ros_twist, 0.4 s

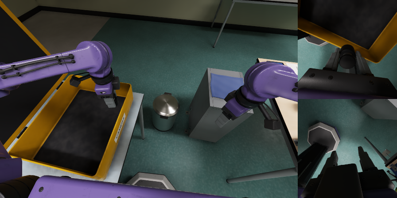R 375 -257 201, -1 0 -100, 56 -83 0, 59. L 416 186 206, 0 0 -100, 99 17 0, 41. Base. Head 6 54. Camera 124 7 643, 58 6 -81, 10 -100 0

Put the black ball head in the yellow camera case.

right_twist: {linear: {x: 0.000, y: 0.001, z: 0.000}, angular: {x: 0.00, y: 0.00, z: 0.02}}
right_gripper: {position: 0.059}
left_twist: {linear: {x: -0.001, y: 0.002, z: 0.000}, angular: {x: 0.00, y: 0.00, z: 0.00}}
left_gripper: {position: 0.035}
cmd_vel: {linear: {x: -0.002, y: 0.000}, angular: {z: 0.191}}
head: {pan: 0.00, tilt: 0.00}
